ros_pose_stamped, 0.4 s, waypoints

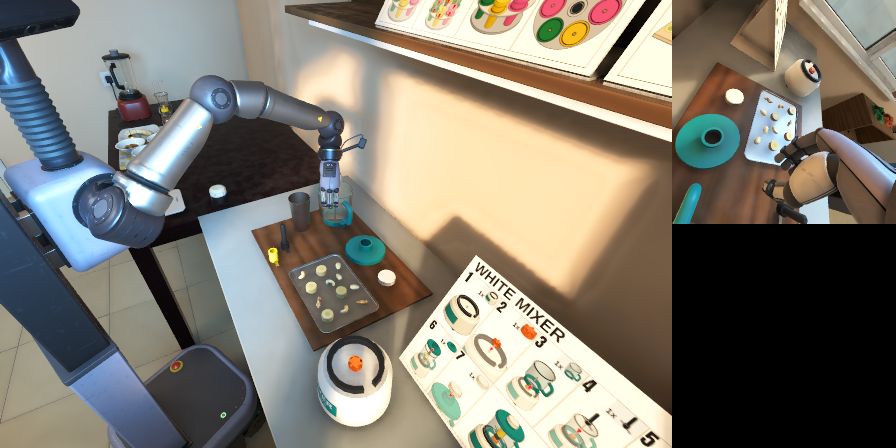R 526 -296 198, 23 14 -96, -82 -51 -27, 23, tips 13 22 104, 17 57 105, 3 57 105, -10 57 102. Base. Camera -84 -776 726, 62 48 -62, 61 -79 -1
pose: {position: {x: 0.5262, y: -0.2960, z: 0.1981}, orientation: {x: -0.868, y: 0.479, z: -0.067, w: 0.117}}
gripper: {position: 0.0226}
thumb: {thumb_x: 0.0125, thumb_y: 0.0217, thumb_z: 0.1044}
index: {index_x: 0.0174, index_y: 0.0570, index_z: 0.1054}
middle: {middle_x: 0.0034, middle_y: 0.0569, middle_z: 0.1052}
ring: {ring_x: -0.0103, ring_y: 0.0572, ring_z: 0.1023}
base: {forward: 0.0000, left: 0.0000, turn_left: 0.000}

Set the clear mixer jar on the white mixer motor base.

pose: {position: {x: 0.5936, y: -0.2318, z: 0.1808}, orientation: {x: -0.839, y: 0.520, z: -0.083, w: 0.135}}
gripper: {position: 0.0231}
thumb: {thumb_x: 0.0126, thumb_y: 0.0215, thumb_z: 0.1044}
index: {index_x: 0.0173, index_y: 0.0572, index_z: 0.1054}
middle: {middle_x: 0.0038, middle_y: 0.0569, middle_z: 0.1052}
ring: {ring_x: -0.0103, ring_y: 0.0571, ring_z: 0.1023}
base: {forward: 0.0001, left: 0.0001, turn_left: 0.000}
